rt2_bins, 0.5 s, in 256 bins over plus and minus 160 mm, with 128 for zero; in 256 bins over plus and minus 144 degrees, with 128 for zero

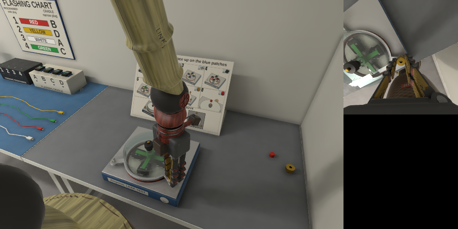R 375 -20 873, 0 0 -100, -25 -97 0, 25. Base. Camera 66 -241 1393, 65 45 -61, 56 -83 -3

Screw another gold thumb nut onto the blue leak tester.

0 129 128 128 128 128 86 254 128 128 128
